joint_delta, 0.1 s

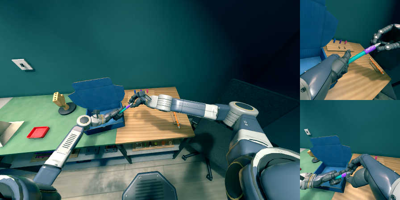R joints 34 69 -95 103 34 -39 99, 500 71 1020, 0 72 -69, 100 6 5, 5, tips 13 37 124, 24 58 125, 6 56 125, -10 43 56, -22 42 51. L joints 73 39 -89 83 100 -51 0, 482 121 905, -19 -85 -49, -98 18 7, 0, tips 54 -100 78, 23 -46 57, 5 -44 52, -12 -41 47, -28 -39 51. Torso joints 624. Base. Head -5 48. Camera 112 -6 1484, 67 -6 -74, -9 -100 0

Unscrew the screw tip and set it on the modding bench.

R528508460481482630416495t501513496i498493498m500494497r500500500l500500500 L499501500500499500501500t500500500i500499499m500498500r500499500l500499500 B500500500 E500500
